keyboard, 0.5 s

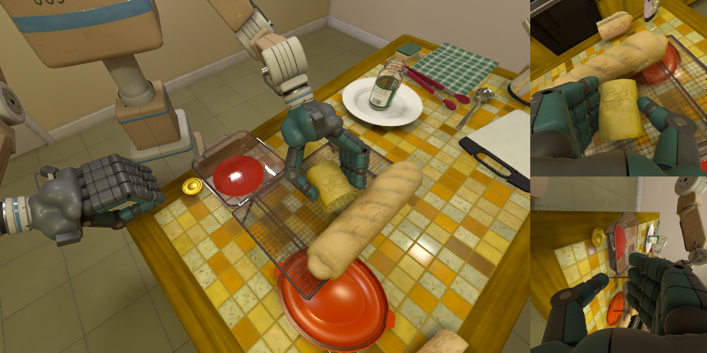R -280 444 274, 71 51 48, 42 -86 29, 34, tips 0 -32 180, 43 28 184, 14 28 183, -14 28 184, -43 28 183. L 126 452 303, 37 71 -60, -93 24 -29, 67, tips 0 48 180, 43 -45 183, 14 -45 183, -14 -45 183, -43 -45 183. Camera 588, -3 81 58, 100 4 0

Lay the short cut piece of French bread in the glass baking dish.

R> x1 L> a10 r33 w16 x4
